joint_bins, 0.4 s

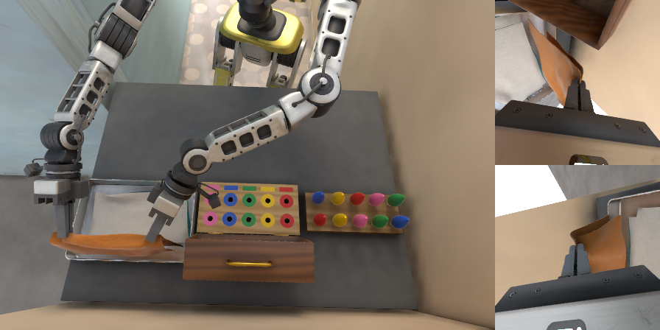R joints 69 11 -42 32 -121 30 -109, 792 -167 949, 85 30 -44, -42 -15 -90, 2. L joints 81 9 -87 54 -138 39 -20, 730 18 952, 81 -22 -55, 59 20 79, 2. Torso joints 386. Base. Camera 730 227 1561, -35 -11 -93, -35 94 2

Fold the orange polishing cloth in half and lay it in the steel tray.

128 128 128 129 127 128 129 9 128 128 128 128 128 128 128 0 128 128 128 128
